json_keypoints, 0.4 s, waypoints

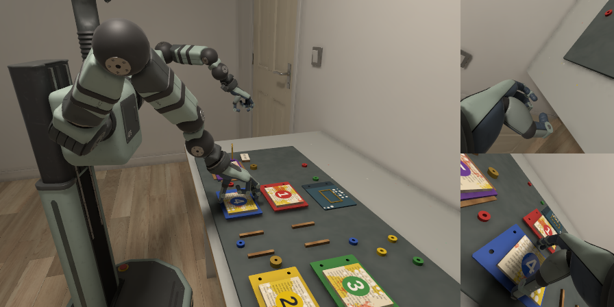R 452 -182 42, 1 0 -100, 98 20 1, 81, tips 13 -10 103, 20 89 104, 5 89 105, -9 34 55. L 502 371 136, 0 0 -100, -99 -17 0, 17, tips 14 -19 90, 14 -60 91, 6 -36 63, -8 -34 56. Base. Camera 422 -880 469, 1 92 -39, 100 -2 -2
{"right": {"points": [450.6, -182.5, 162.1, 402.5, -192.3, 41.6, 501.0, -171.6, 42.6], "thumb": [12.7, -10.5, 103.3], "index": [20.2, 89.5, 103.9], "middle": [5.1, 89.4, 105.1], "ring": [-8.6, 33.9, 55.0]}, "left": {"points": [502.1, 371.3, 255.7, 483.6, 368.2, 135.7, 520.3, 374.6, 135.6], "thumb": [13.9, -18.5, 90.1], "index": [13.8, -60.5, 91.4], "middle": [5.7, -36.5, 62.8], "ring": [-8.2, -33.8, 55.6]}, "base": [0.0, 0.0, 0.000]}

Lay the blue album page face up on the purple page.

{"right": {"points": [450.4, -182.2, 155.0, 411.0, -190.0, 34.5, 492.2, -173.1, 35.4], "thumb": [12.7, -4.4, 104.5], "index": [20.1, 82.3, 105.8], "middle": [5.1, 81.4, 105.1], "ring": [-8.5, 33.9, 55.1]}, "left": {"points": [501.7, 371.7, 255.6, 483.2, 368.4, 135.6, 520.3, 374.9, 135.6], "thumb": [13.9, -18.3, 90.1], "index": [13.6, -60.5, 91.3], "ring": [-8.3, -33.8, 56.0]}}
